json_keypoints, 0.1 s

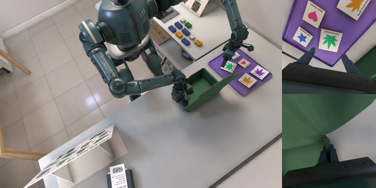R 537 43 852, 43 -1 -90, -1 -100 0, 9. L 443 428 866, 0 1 -100, 39 -92 -1, 87. Base. Camera 777 -252 1765, -44 12 -89, 51 85 -14
{"right": {"points": [484.9, 43.2, 960.7, 536.6, 57.0, 852.3, 536.4, 28.0, 852.4]}, "left": {"points": [443.6, 427.6, 985.7, 464.1, 378.8, 865.4, 422.8, 477.7, 866.0]}, "base": [0.0, 0.0, 0.000]}

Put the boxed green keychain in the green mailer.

{"right": {"points": [485.7, 43.3, 950.9, 536.8, 55.0, 842.3, 536.7, 30.7, 842.4]}, "left": {"points": [445.5, 428.2, 984.8, 465.8, 379.3, 864.5, 424.5, 478.2, 865.1]}, "base": [-0.1, 0.1, 0.000]}
